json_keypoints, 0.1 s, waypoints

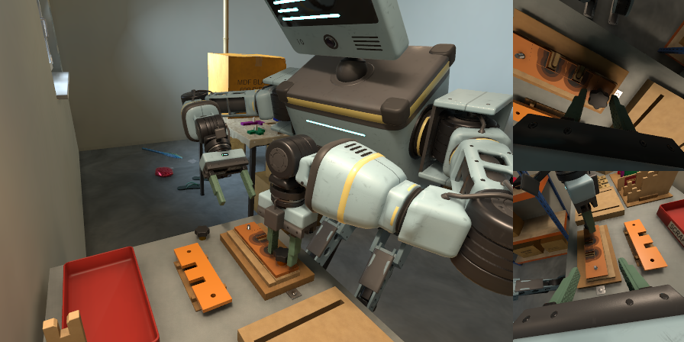R 395 -98 112, 17 78 -60, 98 -20 2, 70. L 419 84 66, 1 -1 -100, -5 100 -1, 42. Base. Camera 800 417 453, -62 -68 -38, -75 66 4
{"right": {"points": [374.8, -191.2, 184.3, 350.4, -88.8, 111.2, 439.0, -106.6, 112.6]}, "left": {"points": [417.7, 85.1, 186.2, 417.3, 115.1, 66.0, 420.1, 53.2, 66.5]}, "base": [0.0, 0.0, 0.000]}

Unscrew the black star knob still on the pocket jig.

{"right": {"points": [375.6, -191.6, 184.5, 351.2, -89.2, 111.2, 439.8, -106.9, 112.8]}, "left": {"points": [418.0, 85.2, 186.5, 432.4, 112.1, 66.4, 405.5, 56.3, 66.7]}, "base": [0.3, 0.0, 0.001]}
